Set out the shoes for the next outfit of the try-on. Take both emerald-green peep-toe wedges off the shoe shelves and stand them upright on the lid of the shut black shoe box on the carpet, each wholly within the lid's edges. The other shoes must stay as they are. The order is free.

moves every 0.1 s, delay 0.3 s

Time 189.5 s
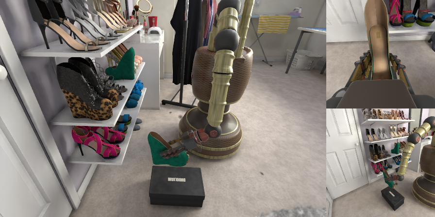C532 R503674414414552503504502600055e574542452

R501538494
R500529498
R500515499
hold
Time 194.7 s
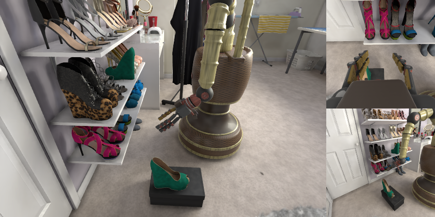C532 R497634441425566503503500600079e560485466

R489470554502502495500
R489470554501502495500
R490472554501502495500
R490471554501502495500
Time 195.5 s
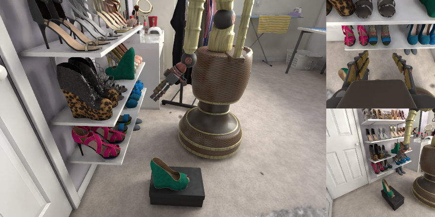C532 R488611484436576506506497600079e548455499

R487473553500501496500
R485474553500501496500
R483475552499502496500
R480475551499502497500
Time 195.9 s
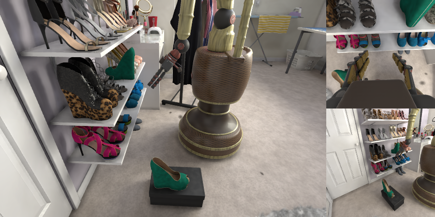C532 R483601505440580506507498600079e547443518

R475477548499501497500
R471479543499500497500
R471484533499500497500
R476489523499501498500
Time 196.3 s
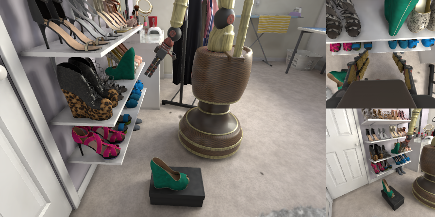C532 R476591526445583505508499600079e549435536

R487495512
R495497505
hold
hold
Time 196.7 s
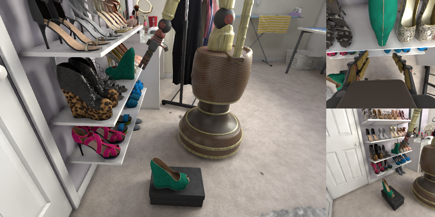C532 R465586539448586504508500600079e548433543

hold
hold
R501500500
hold
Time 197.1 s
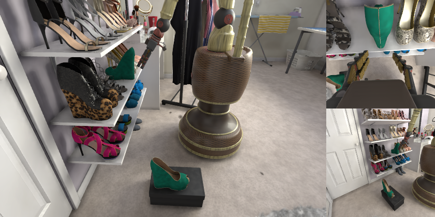C532 R465586539448585504508500600079e547433543

hold
hold
R491495503500499501500
R479492504500498502500
R469494505
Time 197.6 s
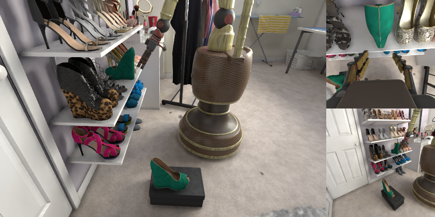C532 R465586539448585504508500600079e547434543

R467499504
R468502502
R472501501
R477500502
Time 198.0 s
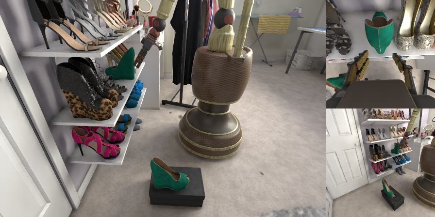C532 R454585541447585504507500600079e542435544

R480499502
R488500502
R496499501
hold
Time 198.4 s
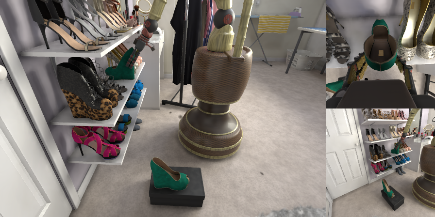C532 R444586541447585504507500600079e535438544

R501497500500500501460
R501498500500500500460
R500499501499500500460
R501499501
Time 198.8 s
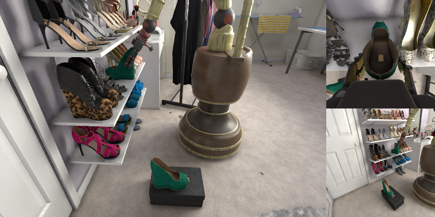C532 R443586541446584504507500600079e534438544

hold
R502498501500500500460
R501499501500500500460
R501499501500500500460
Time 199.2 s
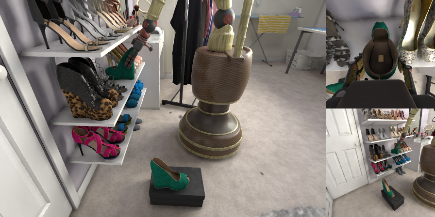C532 R443586541446584503507501600072e535438544

R501499500500500500460
R501499500500500500490
R501499500500500500490
R501499501500500500490
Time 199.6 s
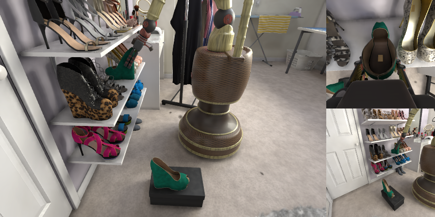C532 R443586541446584503507500600054e534438544

R501499501500500500490
R504496500500500500490
R507493500
R508490500
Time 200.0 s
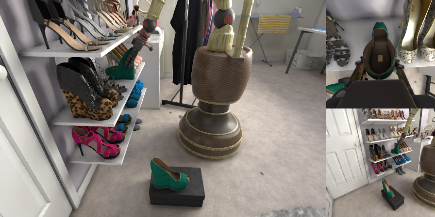C532 R443586541446584503507500600051e534438544

R507489501
R505491501
hold
hold
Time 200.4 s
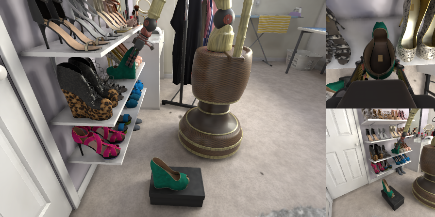C532 R445584541447585503507500600051e536436544

hold
hold
R501496501500500502500
R503496501
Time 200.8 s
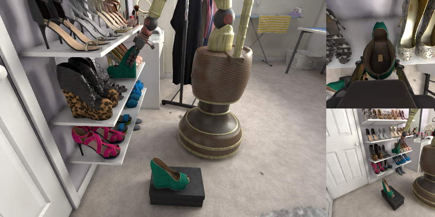C532 R446583541447585503507500600051e537435544

R515494500
R529492499
R543491498
R550491497
